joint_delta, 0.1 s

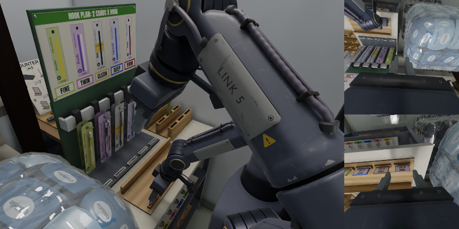R joints -87 66 -51 107 40 32 18, 375 95 82, 31 0 -95, -1 100 0, 61. L joints -50 -17 -13 90 -34 97 26, 327 250 485, 40 0 -92, 0 100 0, 17. Torso joints 457. Base. Camera 124 518 721, 39 -75 -54, -86 -50 8

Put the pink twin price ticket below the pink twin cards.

R504503504498502496499500 B500500500
